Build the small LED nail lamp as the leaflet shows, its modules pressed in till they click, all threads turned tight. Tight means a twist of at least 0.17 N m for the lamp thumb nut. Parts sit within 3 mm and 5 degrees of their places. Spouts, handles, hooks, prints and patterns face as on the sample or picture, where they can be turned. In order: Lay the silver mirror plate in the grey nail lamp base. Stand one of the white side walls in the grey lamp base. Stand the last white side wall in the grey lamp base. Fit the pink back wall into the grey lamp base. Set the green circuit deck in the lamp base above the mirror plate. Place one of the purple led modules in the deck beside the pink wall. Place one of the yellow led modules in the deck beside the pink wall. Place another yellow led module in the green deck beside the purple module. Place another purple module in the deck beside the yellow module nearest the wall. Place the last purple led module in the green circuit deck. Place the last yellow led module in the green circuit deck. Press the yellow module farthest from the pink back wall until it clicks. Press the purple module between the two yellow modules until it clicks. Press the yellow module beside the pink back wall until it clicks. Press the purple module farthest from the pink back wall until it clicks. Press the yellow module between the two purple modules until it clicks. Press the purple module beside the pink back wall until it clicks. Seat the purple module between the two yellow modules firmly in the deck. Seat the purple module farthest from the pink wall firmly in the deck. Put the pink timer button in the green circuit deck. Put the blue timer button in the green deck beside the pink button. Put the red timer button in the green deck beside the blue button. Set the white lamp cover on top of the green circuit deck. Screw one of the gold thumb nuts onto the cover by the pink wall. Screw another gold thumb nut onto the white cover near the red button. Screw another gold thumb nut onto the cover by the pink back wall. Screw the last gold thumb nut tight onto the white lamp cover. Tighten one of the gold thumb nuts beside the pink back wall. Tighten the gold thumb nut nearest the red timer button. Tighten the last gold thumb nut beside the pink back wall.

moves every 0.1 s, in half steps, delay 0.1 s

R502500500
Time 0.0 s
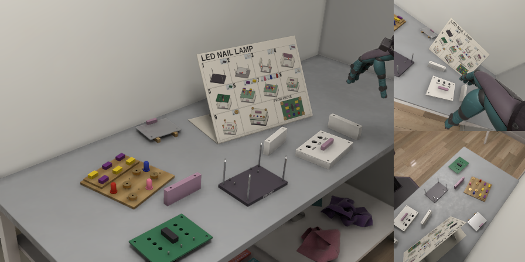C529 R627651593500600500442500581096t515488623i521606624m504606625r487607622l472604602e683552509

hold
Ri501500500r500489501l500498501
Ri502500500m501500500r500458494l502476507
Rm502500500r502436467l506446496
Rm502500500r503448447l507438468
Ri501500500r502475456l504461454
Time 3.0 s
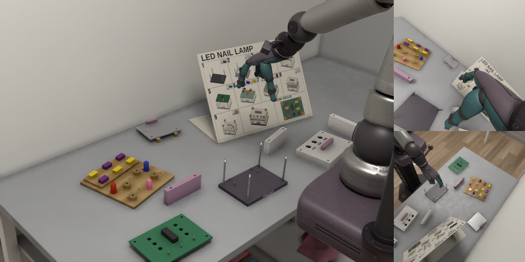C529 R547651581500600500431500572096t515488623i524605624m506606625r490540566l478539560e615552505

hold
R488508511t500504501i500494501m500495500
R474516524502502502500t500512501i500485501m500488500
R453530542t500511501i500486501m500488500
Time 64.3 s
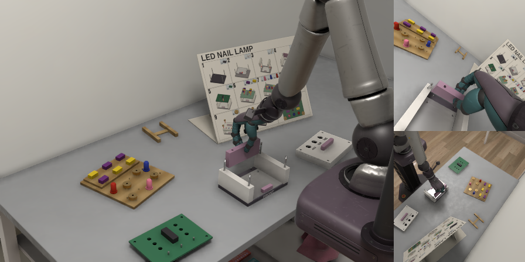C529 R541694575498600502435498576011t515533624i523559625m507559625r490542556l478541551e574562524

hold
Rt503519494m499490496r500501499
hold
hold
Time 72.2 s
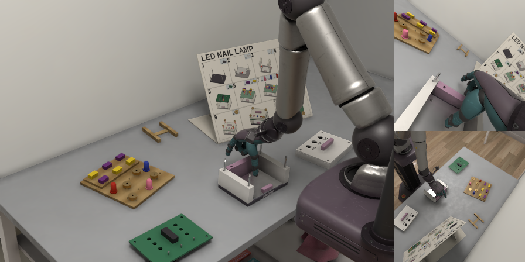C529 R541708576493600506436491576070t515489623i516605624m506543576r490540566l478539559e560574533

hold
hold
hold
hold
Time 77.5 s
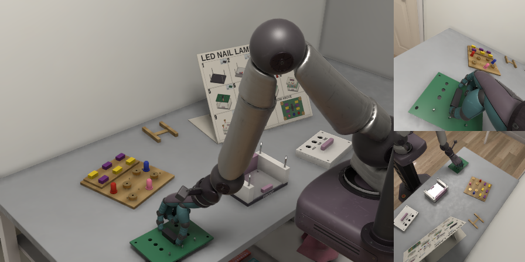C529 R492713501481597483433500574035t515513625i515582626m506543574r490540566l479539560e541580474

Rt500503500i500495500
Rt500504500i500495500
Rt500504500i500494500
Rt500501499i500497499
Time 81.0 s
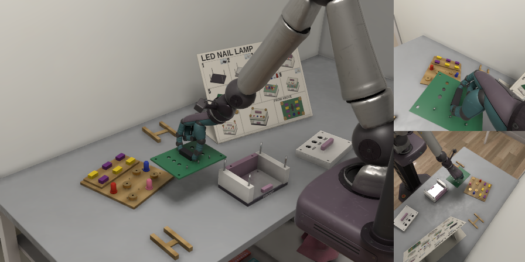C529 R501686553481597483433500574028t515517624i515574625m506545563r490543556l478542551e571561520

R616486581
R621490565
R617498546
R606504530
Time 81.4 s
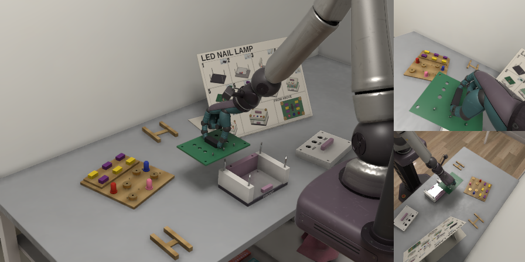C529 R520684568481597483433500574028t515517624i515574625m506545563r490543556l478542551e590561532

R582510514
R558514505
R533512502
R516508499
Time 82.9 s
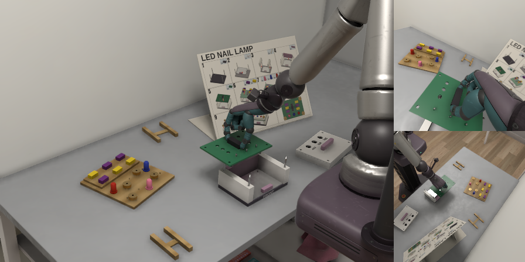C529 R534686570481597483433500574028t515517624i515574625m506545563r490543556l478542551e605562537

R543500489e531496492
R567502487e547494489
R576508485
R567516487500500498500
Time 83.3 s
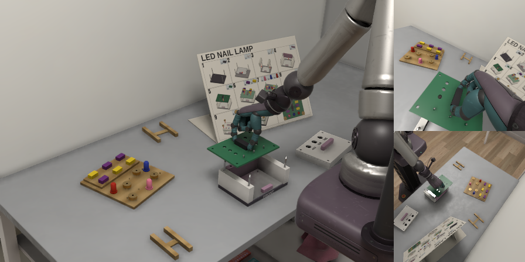C529 R539686569481597483433500574028t515517624i515574625m506545563r490543556l478542551e609562535

R547522489t500514498
R527520492
R514516497
R506508499
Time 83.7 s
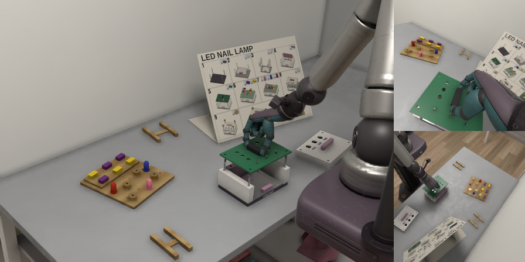C529 R548689567481597483433500574028t514517624i515574625m506545563r490543556l478542551e612562536

hold
hold
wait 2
R500500498500502500500
R500504498
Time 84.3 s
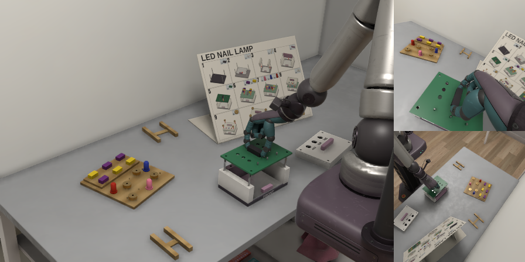C529 R549690567482597483433501574028t514517624i515574625m506545563r490543556l478542551e612562536

R500506498498502500500
R502510498
R502512498
R502514498
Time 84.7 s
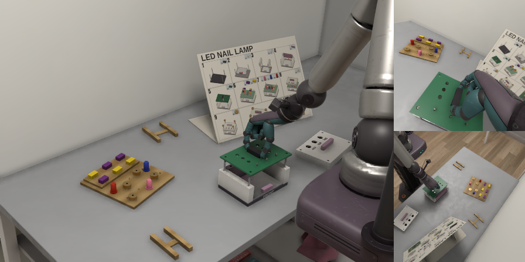C529 R548691567481597482434501575028t514517624i515574625m506545563r490543556l478542551e611563537

R502512498
R502512500
R502512500
R502514500
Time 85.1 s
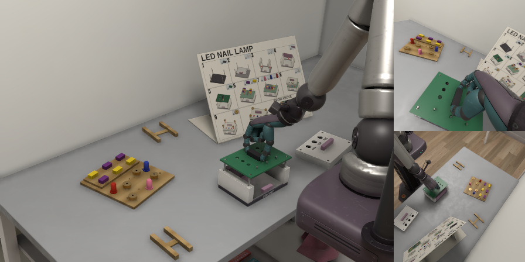C529 R548693567481597482434501575028t514517624i515574625m506545563r490543556l478542551e609564539

R502514498
R500512498
R502512500
R502512500
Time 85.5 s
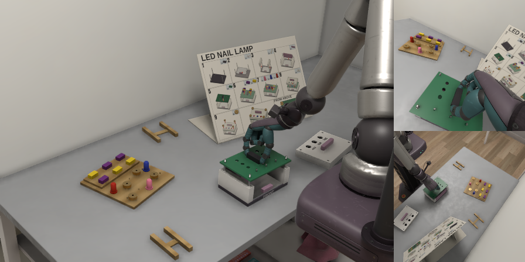C529 R548696567481597482434501575028t514516624i515574625m506545563r490543556l478542551e607565541

R502514498
R502514498
R502512498
R502512498
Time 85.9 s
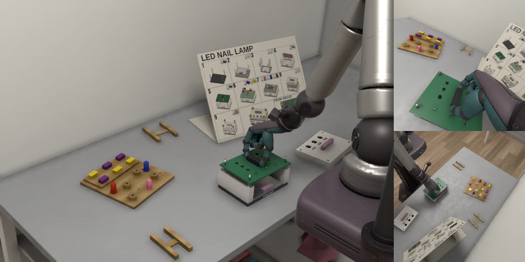C529 R549699567481597482434501575028t514517624i515574625m506545563r490543556l478542551e605567544

R502512500
R502512500
R502508498
Rt502514498i501487498
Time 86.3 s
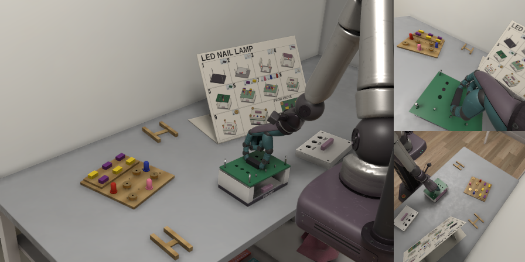C529 R549701567481597482434501575028t514517624i515574625m506545563r490543556l478542551e604568546

R502500498
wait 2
Rt501507499i501493499
Rt499500500i501500500
Rt500498500i500502500
Rt500496500i500504500
Rt500494500i499507500m500499503r500499502l500499501
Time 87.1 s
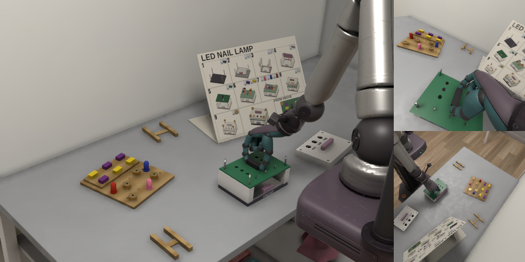C529 R549701567481597482434501575030t514515624i515576626m506545563r490543556l478542551e603568546

Rt501496500i500506500m500500506r500497503l501498505
Rt501499500i500503500m500500506r500499505l500499504
Rm500500506r500499503l501498504
Rm500500505r500500502l500499504
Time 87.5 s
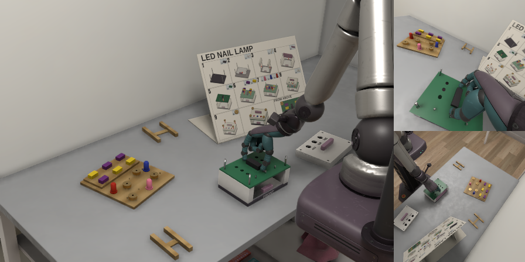C529 R549701567481597482434501575037t515511624i515582626m506544567r490541558l478540553e603568546

Rm500499505r500501504l501499504
Rr500500504
hold
Rl500500501
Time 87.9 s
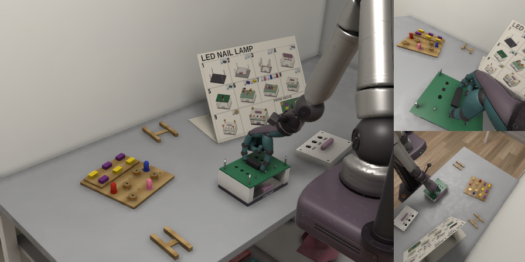C529 R549701567481597482434501575036t515511624i515582626m506543574r490541564l479539559e603568546

Rr500499501
R500496498r500499501
R500476498
R498452500t500505500i500495500r500500501
R491424506500502502500
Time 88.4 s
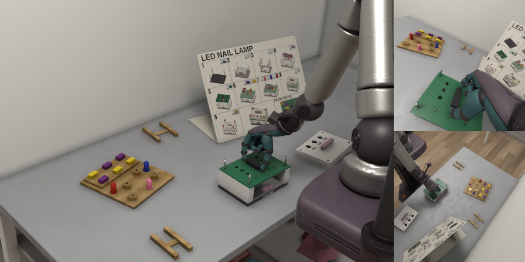C529 R548700567481597482434501575036t515511624i515582626m506543574r490540566l479539559e604568545

R478408513500506502500i500495500
R452406526500514502500t500504500i500494500
R428416539500520500500t500504500
R406434548498526502500
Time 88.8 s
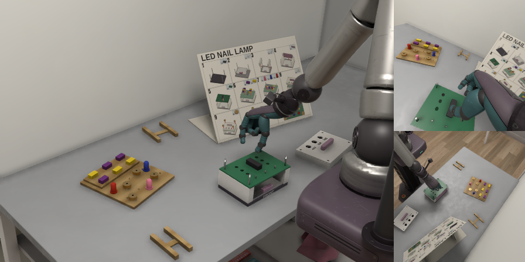C529 R544686570480596483438501578027t515517624i515575626m506543574r490540566l479539560e610561535

R394450550498530502500t500501500i501497500
R389468549499530504500t500502500i500499500
R393480546499530504500
R395490544499532504500
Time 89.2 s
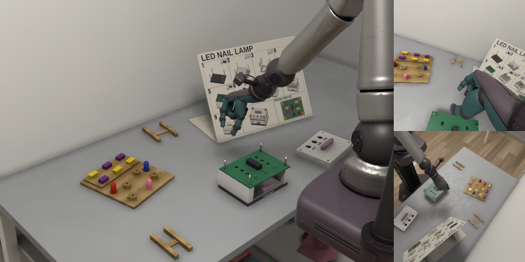C529 R527679578476596485450501587023t515520624i515572626m506543574r490540566l479539560e598559530

R396498541499534504500
R392502540501536504500
R386510539501538504500
R379516539501542504500
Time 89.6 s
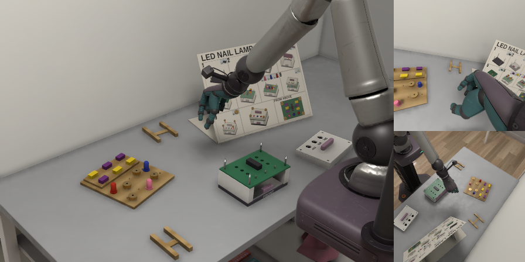C529 R510679586472595489468502595022t515521624i515572626m506543574r490540566l479539560e576561525

R375526536501546506500
R369532530503548505500
R370538524503552505500
R369544518503554505500
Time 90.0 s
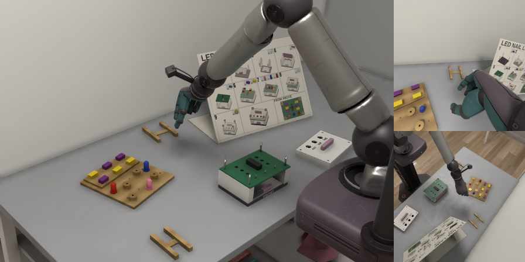C529 R492682592468594495489502599022t515521624i515572626m506543574r490540566l479539560e550572515

R371554510504558507500e366658415
R375562499504560507500
R383570487506562507500
R393576477506564507500
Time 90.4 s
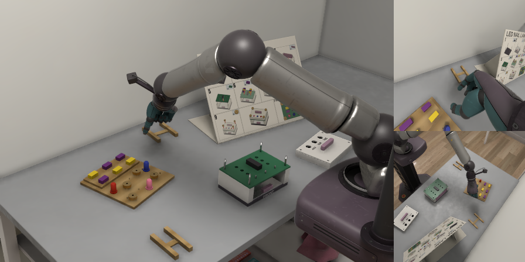C529 R471690595465593506521501598022t515521624i515572626m506543574r490540566l479539560e528595502

R414578466506558507500
R435574460504550507500
R460562465503536505500
R478548474503524504500
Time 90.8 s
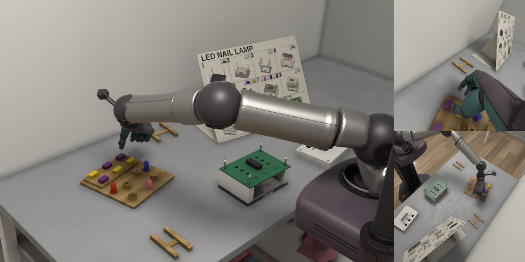C529 R455704590466592521553500585022t515521624i515572626m506543574r490540566l479539560e518622496

R491530486
R499514494500506500500
hold
R502500500
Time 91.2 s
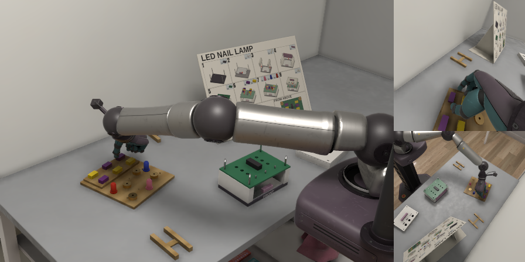C529 R452709588467591525560500580022t515521624i515572626m506543574r490540566l479539560e517630497

hold
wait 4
R504496501
hold
hold
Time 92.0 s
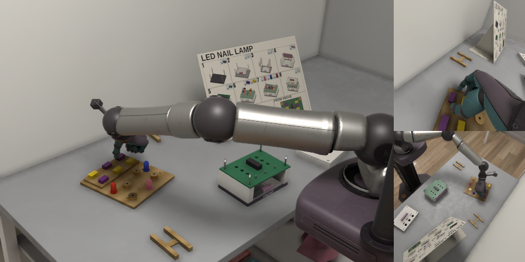C529 R452709588468591524560500580022t515521624i515572626m506543574r490540566l479539560e517631497

hold
R493506507500494502500
R487514515498488502500
R487524515498488500500
R492524510
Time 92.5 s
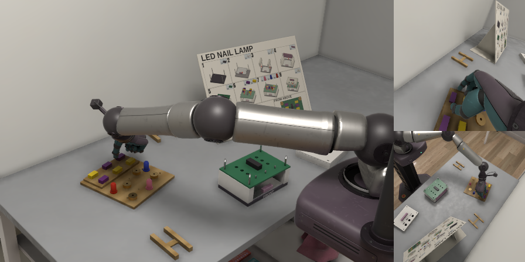C529 R452710589467591524558500581022t515521624i515572626m506543574r490540566l479539560e517631498

R499518504500496500500
hold
hold
Rt500505500i500494500
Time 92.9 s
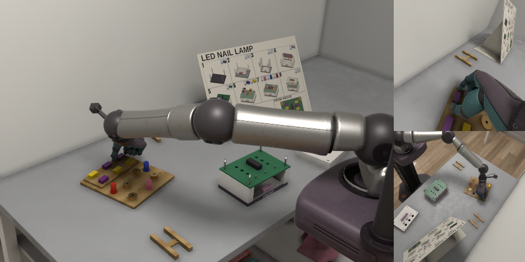C529 R450713590466591522555500583022t515521624i515572626m506543574r490540566l479539560e517634501

hold
R502498500i500494500
Rt499505500i500494500
Ri500494500
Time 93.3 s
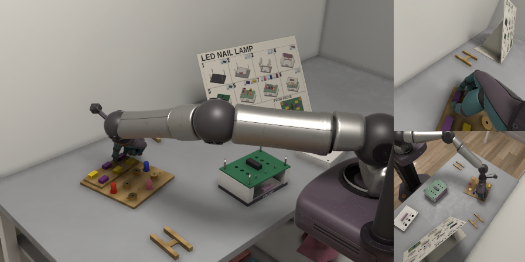C529 R450714590466591522555500583015t516525625i515567626m506543574r490540566l479539560e517634501

Rt500502499i500497499
Rt501506498i501493497m500500499r500500499l500500499
Rt501511497i502489496m500500497r500500497l501500497
Rt501513497i502488497
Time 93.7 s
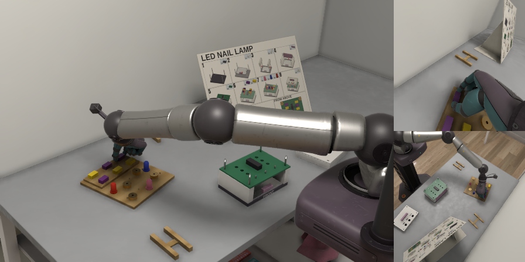C529 R450714590466591522555500583014t515525624i515565625m507543574r490540566l479539559e517634501

Rm500500497r500500497
Rm500500497r500500497l501501497
Rm500500497
Rm500500497r500500497
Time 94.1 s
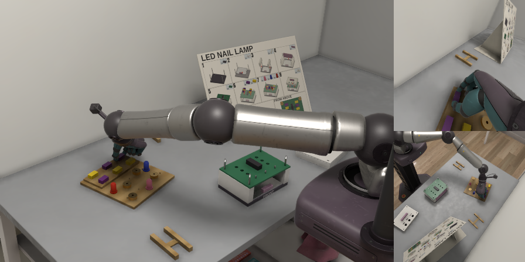C529 R450714590466591522555500583012t515526624i515564625m507543570r490540562l479539556e517634501

Rm500500497r500500497l500500498
hold
R502494500m500500497r500501497l500500498
R502486500
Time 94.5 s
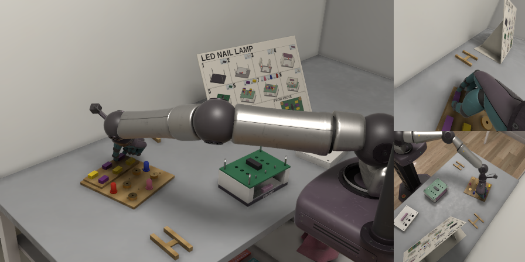C529 R450714590466591522555500583012t515526624i515564625m507543567r491540559l479540553e517634501

R506470499
R509450496t502512497m500501498r499501499l500501499
R527432492500502500500
R552418485500504500500
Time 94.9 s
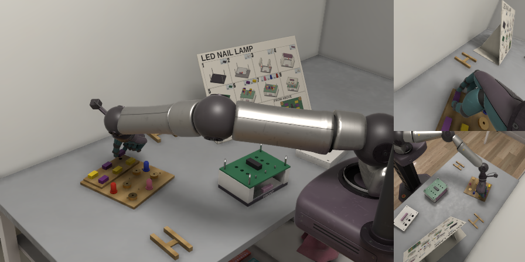C529 R451710590466591522555501583013t515526624i515564626m507544564r490541557l479540552e517631500

R581418477500508500500m500501499r500502499l500501499
R608426468500510500500
R625440463500512500500
R637454460500514500500
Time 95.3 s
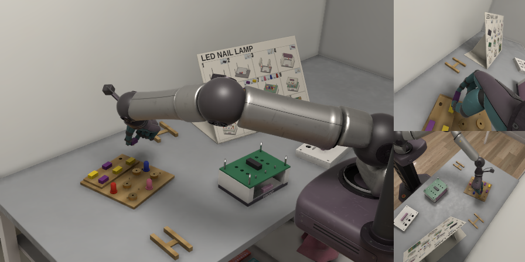C529 R463696586467591523558501581013t516527624i515565626m507545563r490543556l478542551e519617490

R641464459500516500500
R645472459500516500500
R645476459500516500500
R647482458500514498500
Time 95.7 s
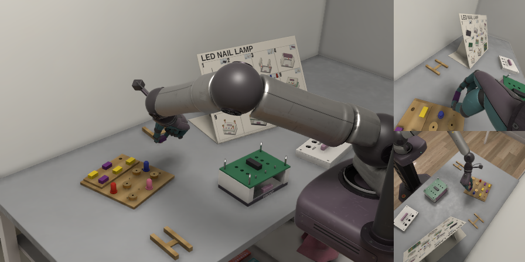C529 R485691580468591526565501576013t516527624i515565626m507545563r490543556l478542551e525603478

R647486458500514498500
R647490458500514498500
R645494459500516500500
R643498459500516500500
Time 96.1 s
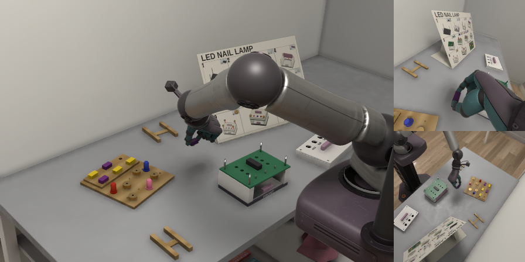C529 R508688573471591528570501571013t516527624i515565626m507545563r490543556l478542551e531595469

R637502460500514500500
R623508465500512498500
R600514472500510498500
R573518479500508498500
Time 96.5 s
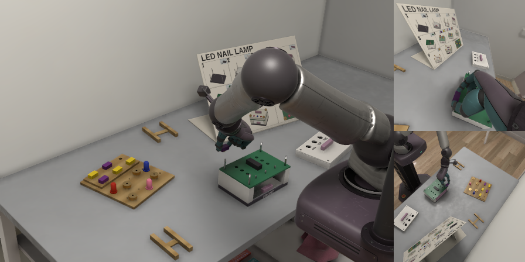C529 R527689567472591530575501566013t516527624i515565626m507545563r490543556l478542551e537590462

R546518487
R525512493
R512506498500502500500
hold
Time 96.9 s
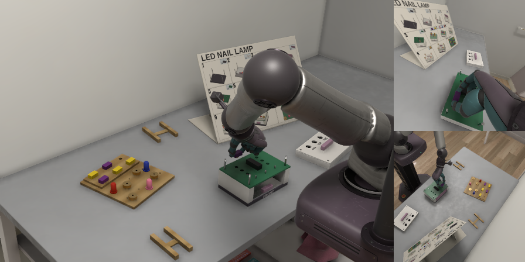C529 R537692565474591531577500564013t516527624i515565626m507545563r490543556l478542551e537590461

hold
hold
R502514500
R502530500502498500500
R502536498
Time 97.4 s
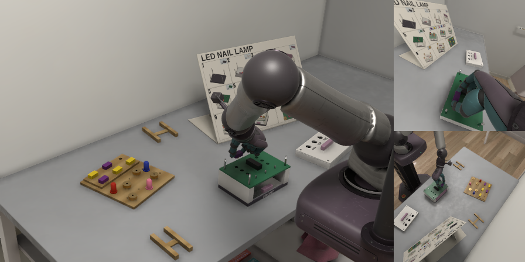C529 R537692565474591531578500563013t516527624i515565626m507545563r490543556l478542551e537591461

R502534498
R502526500
R504520499
hold
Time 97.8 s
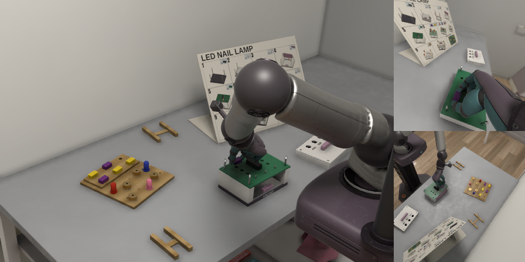C529 R537698564474591532577499564013t516527624i515565626m507545563r490543556l478542551e534595461

hold
hold
hold
Rt500511497
Rt500508498i501491497
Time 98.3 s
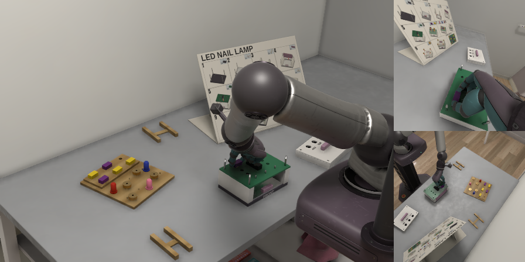C529 R537699564474591532577499564013t516527624i515565626m507545563r490543556l478542551e533596461

Rt500503499i500497499
Rt500499500i500501500
Rt500497500i500504500
Rt500496500i500505500
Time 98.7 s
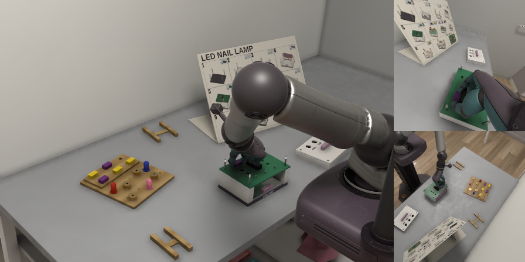C529 R537699564474591532577499564015t516525624i515566625m507545563r490543556l478542551e533596461

hold
Rt500499500i500504500m500499504r500499502l500499501
Ri500502500m500499506r500498506l500498505
Rr500499504l500498504
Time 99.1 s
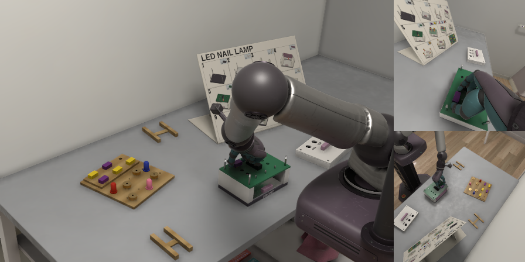C529 R537699564474591532577499564021t515522624i515571625m507545565r490542557l478541551e533596461

Rm499500506r500497504l501499506
Rm499500505r500498504
Rm500500502l501500504
Rm500500502l500500502
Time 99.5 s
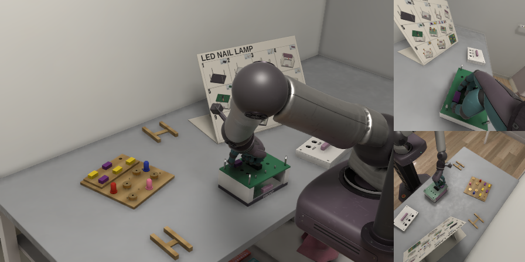C529 R537699564474591532577499564020t516522624i515572625m506544572r490539563l479539558e533596461

Rm500500502r500500502
Rl500500501
R502488500t500498500i500501500r500501501
R502466500m500500501r500501501
R495450503
